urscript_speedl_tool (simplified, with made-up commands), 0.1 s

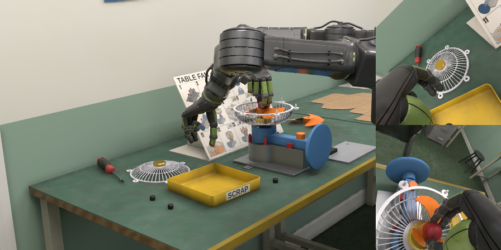R 215 364 1643, 0 100 -1, 26 -1 -97, 22, tips 15 28 124, 24 65 125, 6 64 125, -10 42 56, -22 42 51. L 20 422 1456, 0 100 1, 73 0 -68, 54, tips 15 -12 124, 24 -81 125, 6 -81 125, -10 -41 66, -21 -39 59. Base. Camera 557, -1 25 97, 100 5 0

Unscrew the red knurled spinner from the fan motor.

right: speedl(in_tool([0.004, 0.001, -0.011, 0.04, 0.04, 0.25]), a=5)
right: rq_move(236)
right: set_thumb([-0.001, -0.025, 0.012])
right: set_index([0.000, 0.000, 0.000])
right: set_middle([0.000, 0.000, 0.000])
right: set_ring([0.000, 0.000, 0.000])
right: set_little([0.000, 0.000, 0.000])
left: speedl(in_tool([0.000, 0.000, 0.000, 0.00, 0.00, 0.00]), a=5)
left: rq_move(111)
left: set_thumb([0.000, 0.000, 0.000])
left: set_index([0.000, 0.000, 0.000])
left: set_middle([0.000, 0.000, 0.000])
left: set_ring([0.000, 0.000, 0.000])
left: set_little([0.000, 0.000, 0.000])
set_base([0.000, 0.000, 0.00])
